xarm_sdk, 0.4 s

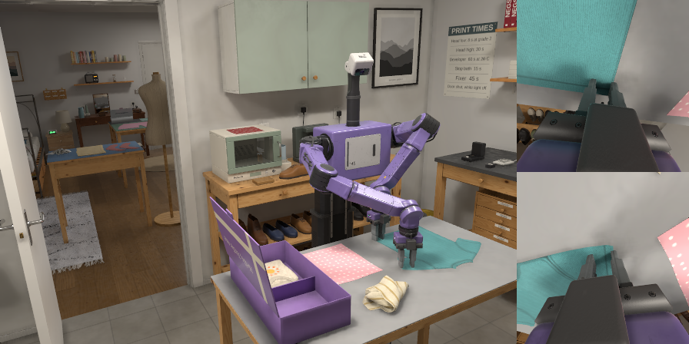R 547 -116 14, 0 0 -100, -45 -89 0, 30. L 311 -52 14, 0 0 -100, 2 -100 0, 26. Base. Camera 1583 -1155 786, -88 38 -27, 41 91 -5
right.set_servo_cartesian([547.2, -116.2, 14.5, 180.0, -0.2, -26.6])
right.set_gripper_position(272)
left.set_servo_cartesian([310.9, -52.4, 14.1, -180.0, -0.2, 1.4])
left.set_gripper_position(235)
base.move(0.0, 0.0, 0.0)

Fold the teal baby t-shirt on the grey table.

right.set_servo_cartesian([549.0, -112.5, 9.3, 179.9, -0.4, -26.6])
right.set_gripper_position(148)
left.set_servo_cartesian([311.8, -49.5, 10.1, -180.2, 0.2, 1.4])
left.set_gripper_position(140)
base.move(0.2, 0.0, 0.0)
